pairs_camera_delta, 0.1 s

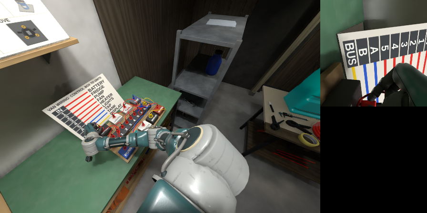R -409 146 717, 13 -13 98, -95 -29 8, 0, tips 12 36 123, 16 56 126, 7 45 63, -10 43 56, -22 42 51. Base. Head -54 49. Camera 1521, 0 -65 -76

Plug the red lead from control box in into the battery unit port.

position x=+3 y=+5 z=+8 rotation rx=-0.4 ry=+0.5 rz=-0.2 thumb thumb_x=+7 thumb_y=+23 thumb_z=-9 index index_x=+5 index_y=-27 index_z=-12 middle middle_x=+0 middle_y=+0 middle_z=+0 ring ring_x=+0 ring_y=+0 ring_z=+0 little little_x=+1 little_y=-1 little_z=+0 | base forward=+0 left=+0 turn_left=+0.0
